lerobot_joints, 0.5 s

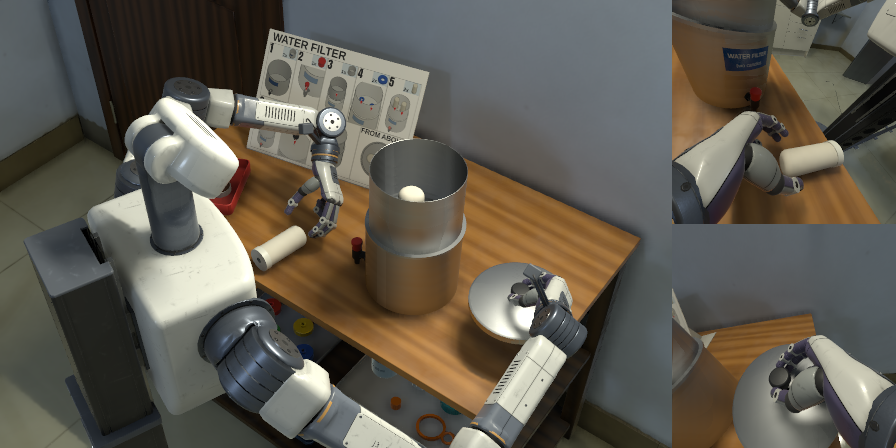R joints 39 38 -28 87 81 -58 26, 637 -165 133, -9 76 -64, 99 12 0, 26, tips 15 26 124, 24 68 125, 7 67 125, -10 43 56, -22 41 51. L joints 74 58 -94 78 133 -89 -44, 415 294 64, -75 -5 -66, -21 96 17, 67, tips 15 -4 125, 24 -86 126, 6 -86 125, -10 -40 66, -21 -39 59. Torso joints 622. Camera -209 -939 1370, 36 63 -69, 86 -51 -2
{"right_j1.pos": 39.4, "right_j2.pos": 37.9, "right_j3.pos": -27.5, "right_j4.pos": 86.7, "right_j5.pos": 81.2, "right_j6.pos": -57.8, "right_j7.pos": 26.5, "right_grip.pos": 28, "right_thumb_x.pos": 15.0, "right_thumb_y.pos": 25.6, "right_thumb_z.pos": 124.4, "right_index_x.pos": 24.4, "right_index_y.pos": 67.8, "right_index_z.pos": 125.2, "right_middle_x.pos": 6.8, "right_middle_y.pos": 66.5, "right_middle_z.pos": 125.4, "right_ring_x.pos": -10.0, "right_ring_y.pos": 43.1, "right_ring_z.pos": 55.8, "right_little_x.pos": -21.9, "right_little_y.pos": 41.5, "right_little_z.pos": 50.5, "left_j1.pos": 73.8, "left_j2.pos": 57.8, "left_j3.pos": -94.0, "left_j4.pos": 78.5, "left_j5.pos": 133.4, "left_j6.pos": -89.4, "left_j7.pos": -43.7, "left_grip.pos": 70, "left_thumb_x.pos": 15.1, "left_thumb_y.pos": -4.3, "left_thumb_z.pos": 124.9, "left_index_x.pos": 23.9, "left_index_y.pos": -86.1, "left_index_z.pos": 125.5, "left_middle_x.pos": 5.9, "left_middle_y.pos": -86.3, "left_middle_z.pos": 125.4, "left_ring_x.pos": -9.6, "left_ring_y.pos": -40.2, "left_ring_z.pos": 66.3, "left_little_x.pos": -21.0, "left_little_y.pos": -39.1, "left_little_z.pos": 59.3, "t1.pos": 622.3}

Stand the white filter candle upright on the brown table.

{"right_j1.pos": 39.4, "right_j2.pos": 38.0, "right_j3.pos": -27.5, "right_j4.pos": 86.7, "right_j5.pos": 81.3, "right_j6.pos": -57.8, "right_j7.pos": 26.5, "right_grip.pos": 12, "right_thumb_x.pos": 19.0, "right_thumb_y.pos": 48.7, "right_thumb_z.pos": 117.4, "right_index_x.pos": 22.1, "right_index_y.pos": 54.0, "right_index_z.pos": 121.2, "right_middle_x.pos": 6.4, "right_middle_y.pos": 59.0, "right_middle_z.pos": 122.7, "right_ring_x.pos": -10.3, "right_ring_y.pos": 42.4, "right_ring_z.pos": 56.1, "right_little_x.pos": -21.6, "right_little_y.pos": 41.5, "right_little_z.pos": 50.4, "left_j1.pos": 69.4, "left_j2.pos": 58.9, "left_j3.pos": -94.3, "left_j4.pos": 80.5, "left_j5.pos": 131.9, "left_j6.pos": -85.4, "left_j7.pos": -45.9, "left_grip.pos": 63, "left_thumb_x.pos": 15.2, "left_thumb_y.pos": -9.4, "left_thumb_z.pos": 124.9, "left_index_x.pos": 24.0, "left_index_y.pos": -84.4, "left_index_z.pos": 125.5, "left_middle_x.pos": 5.8, "left_middle_y.pos": -85.2, "left_middle_z.pos": 125.4, "left_ring_x.pos": -9.8, "left_ring_y.pos": -40.2, "left_ring_z.pos": 65.5, "left_little_x.pos": -21.6, "left_little_y.pos": -39.0, "left_little_z.pos": 59.4, "t1.pos": 622.4}
